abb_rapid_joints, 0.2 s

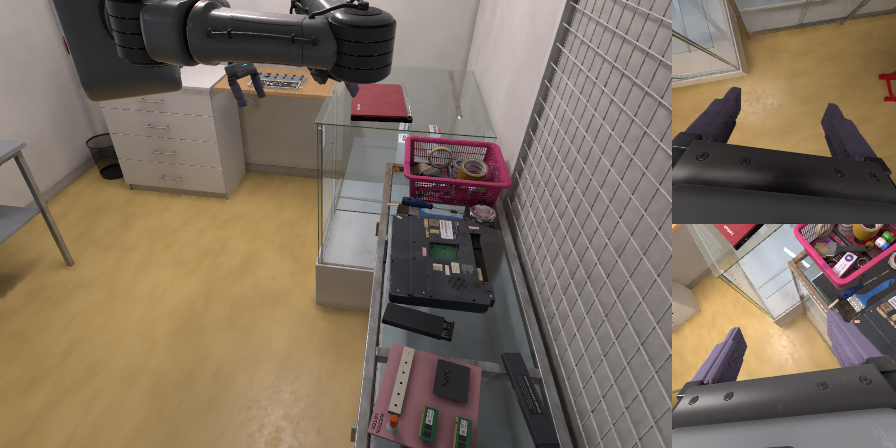R joints 88 41 -87 127 -60 -30 -42, 481 -37 1383, 53 43 -73, 51 -85 -12, 94. L joints 36 92 -60 124 -49 -2 -116, 354 365 1223, 21 -32 -92, -81 -59 2, 94. Torso joints 756. Base. Camera -7 -1024 1758, 36 71 -60, 90 -43 2
T_ROB_R: MoveAbsJ [88.3,41.4,-87.3,127.1,-59.6,-29.9,-41.5], vmax, fine, tool0;
T_ROB_R: g_MoveTo 94.0;
T_ROB_L: MoveAbsJ [35.7,91.7,-59.8,124.2,-48.7,-1.6,-115.6], vmax, fine, tool0;
T_ROB_L: g_MoveTo 94.0;
Set_torso [755.7];
Set_base [0.0,0.0,0.0];

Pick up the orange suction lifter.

T_ROB_R: MoveAbsJ [90.0,41.8,-88.3,126.8,-63.8,-27.4,-44.9], vmax, fine, tool0;
Set_base [0.0,-0.1,0.0];
